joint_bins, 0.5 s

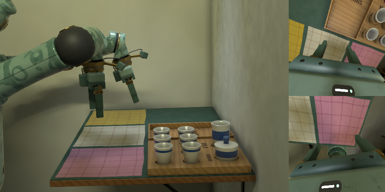R joints 132 32 -101 112 -100 103 -134, 458 -106 167, 0 0 -100, -1 -100 0, 110. L joints 107 18 -76 81 114 -115 88, 631 63 156, 28 -5 -96, -20 -98 -1, 62. Torso joints 193. Base. Camera 240 -1338 467, 29 94 -21, 95 -30 -4

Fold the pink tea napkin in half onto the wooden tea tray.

127 130 128 127 122 128 173 212 128 137 125 149 131 128 140 143 128 128 128 128
